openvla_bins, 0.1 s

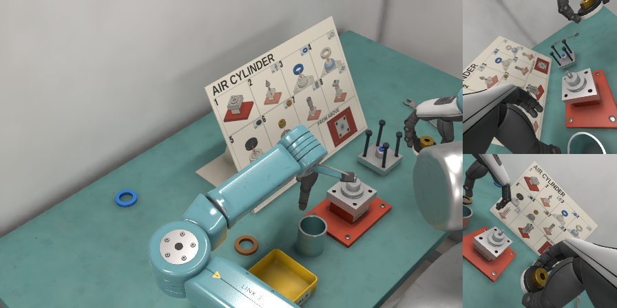R 398 -16 1285, 0 75 66, -70 -47 54, 42, tips 15 18 125, 24 75 126, 6 75 125. L 146 72 1265, 0 75 66, -13 66 -74, 64, tips 15 -8 124, 21 -86 125, 4 -86 125. Base. Camera 1005, 0 -75 -66

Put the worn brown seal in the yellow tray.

128 128 128 128 128 128 73 128 128 128 128 128 128 128 128 128 113 138 128 128 129 129 170 128 128 128 128 128 128 128 128 128 128 128 128
